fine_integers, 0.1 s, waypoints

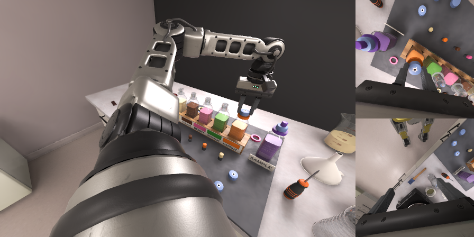R 341 -72 380, 0 0 -100, 0 100 0, 110. L 433 400 198, 1 0 -100, -77 64 -1, 32. Base. Head 74 37. Camera 65 84 463, 22 77 -60, 96 -28 0
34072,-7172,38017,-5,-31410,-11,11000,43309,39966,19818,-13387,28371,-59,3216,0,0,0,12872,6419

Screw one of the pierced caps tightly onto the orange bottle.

34004,-7057,38017,-2,-31418,-10,11000,43240,39943,19711,-3011,31273,-16,2635,-7,-1,4,12848,6415
